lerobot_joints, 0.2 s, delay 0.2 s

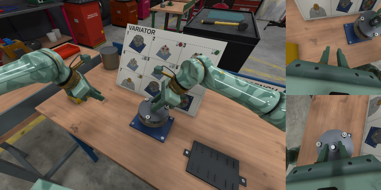R joints 75 20 -76 94 -115 82 -51, 445 49 130, -6 54 -84, 99 10 -1, 31. L joints 48 74 -44 129 99 -81 -146, 420 270 158, 39 -32 -86, -64 -77 -1, 24. Torso joints 415. Base. Camera 120 19 518, 68 16 -72, 23 -97 0
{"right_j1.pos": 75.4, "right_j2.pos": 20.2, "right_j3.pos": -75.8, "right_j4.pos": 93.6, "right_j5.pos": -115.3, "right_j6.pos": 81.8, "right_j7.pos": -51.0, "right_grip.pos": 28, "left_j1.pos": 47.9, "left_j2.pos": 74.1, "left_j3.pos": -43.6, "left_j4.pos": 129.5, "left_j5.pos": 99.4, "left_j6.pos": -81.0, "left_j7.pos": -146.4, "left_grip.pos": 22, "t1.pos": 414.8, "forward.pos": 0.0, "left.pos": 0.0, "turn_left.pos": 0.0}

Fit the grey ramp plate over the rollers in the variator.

{"right_j1.pos": 75.5, "right_j2.pos": 20.2, "right_j3.pos": -76.1, "right_j4.pos": 93.5, "right_j5.pos": -115.7, "right_j6.pos": 81.7, "right_j7.pos": -51.0, "right_grip.pos": 44, "left_j1.pos": 47.9, "left_j2.pos": 74.1, "left_j3.pos": -43.6, "left_j4.pos": 129.4, "left_j5.pos": 99.4, "left_j6.pos": -81.1, "left_j7.pos": -146.4, "left_grip.pos": 22, "t1.pos": 414.8, "forward.pos": -0.1, "left.pos": 0.0, "turn_left.pos": 0.0}
